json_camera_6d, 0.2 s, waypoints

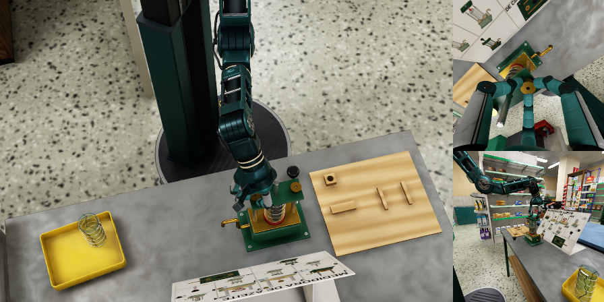R 71 109 1583, 4 47 88, -56 -72 41, 22, tips 0 -20 151, 16 9 151, -16 9 151. Base. Camera 1668, -4 -48 -88
{"arm": {"position": [0.071, 0.109, 1.583], "rotation": [-0.827, 0.510, -0.237, -0.561, -0.719, 0.411], "gripper": 0.022, "thumb": [0.000, -0.020, 0.151], "index": [0.016, 0.009, 0.151], "middle": [-0.016, 0.009, 0.151]}, "base": [0.000, 0.000, 0.000]}

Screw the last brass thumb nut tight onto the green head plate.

{"arm": {"position": [0.071, 0.109, 1.582], "rotation": [-0.968, 0.233, -0.089, -0.247, -0.847, 0.470], "gripper": 0.007, "thumb": [0.000, -0.015, 0.149], "index": [0.011, 0.006, 0.148], "middle": [-0.010, 0.006, 0.148]}, "base": [0.000, 0.000, 0.000]}
